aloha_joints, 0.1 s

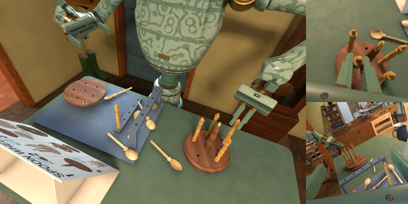R joints -9 43 12 126 -81 68 -70, 360 -202 310, 34 94 -7, 92 -35 -15, 110. L joints 33 93 -67 128 29 -25 -116, 392 352 162, 68 -27 -68, -36 -93 0, 14. Torso joints 469. Camera 833 224 581, -68 -25 -69, -41 91 6
[0.573, 1.615, -1.168, 2.243, 0.500, -0.441, -2.024, 0.13, -0.150, 0.744, 0.203, 2.194, -1.411, 1.181, -1.223, 1.00, 0.469]

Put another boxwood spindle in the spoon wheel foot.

[0.572, 1.611, -1.171, 2.240, 0.492, -0.441, -2.018, 0.00, -0.151, 0.743, 0.203, 2.194, -1.411, 1.181, -1.224, 1.00, 0.469]
